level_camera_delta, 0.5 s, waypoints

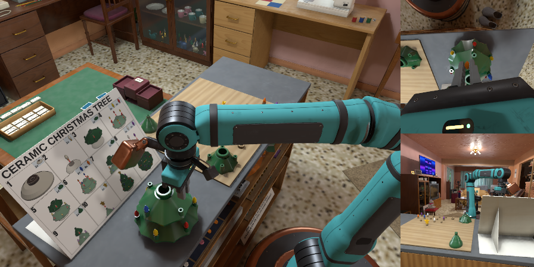R -48 638 481, 0 100 1, -39 1 -92, 11. Camera 812, 0 67 74, 100 1 0

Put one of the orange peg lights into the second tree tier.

R492524482499502501497
